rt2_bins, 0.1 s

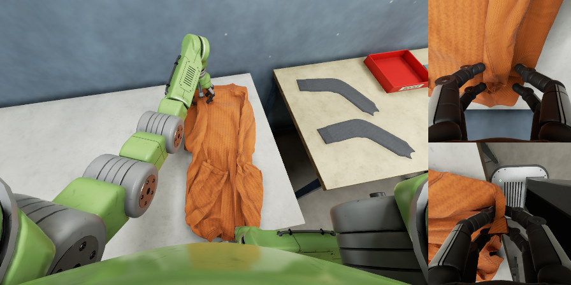R 102 -96 25, 8 0 -100, -100 0 -8, 0, tips 19 -6 148, 18 9 148, -18 9 149, -18 -7 148. L 652 59 96, 4 0 -100, -15 99 -1, 45, tips 19 31 147, 18 -31 147, -18 -31 146, -18 31 147. Base. Head 0 63. Camera 96 -1 773, 45 0 -89, 0 -100 0

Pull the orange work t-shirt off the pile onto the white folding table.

0 128 128 128 128 128 128 254 128 128 128 128 128 128 128 128 128 128 128 128 128 128 128 128 128 128 164 128 128 128 128 128 128 128 128 128 128 128 128 128 128 128 128 128
